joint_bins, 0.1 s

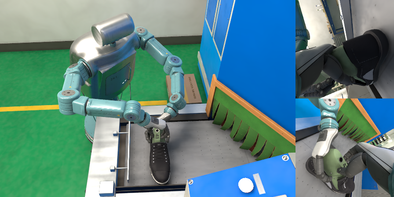R joints 134 41 -111 83 111 -49 -10, 681 -188 157, 5 -2 -100, 70 71 2, 27, tips 15 24 124, 19 66 125, 5 65 125. L joints 99 -1 -80 51 132 -40 -134, 676 -181 102, 60 -64 -48, 71 71 -5, 74, tips 12 -1 123, 23 -91 125, 5 -91 125. Torso joints 91. Camera 1135 -699 1135, -49 49 -73, 73 69 -3

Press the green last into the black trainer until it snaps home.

128 128 128 128 128 128 128 31 128 128 128 128 128 128 128 128 128 128 128 128 128 128 128 128 255 129 130 128 128 128 128 128 128 128 128
